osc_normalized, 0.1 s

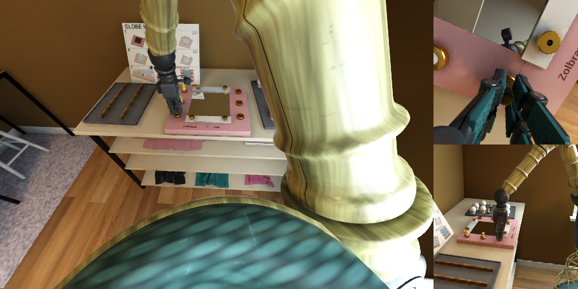R 703 -31 67, 1 0 -100, -97 26 -1, 12. Base. Head -19 52. Camera 120 -25 521, 58 -20 -79, -33 -94 0

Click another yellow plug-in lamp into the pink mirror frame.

[0.002, 0.001, -0.022, 0.000, 0.000, 0.000, 1.00, 0.000, 0.000, 0.000, 0.000, 0.000]
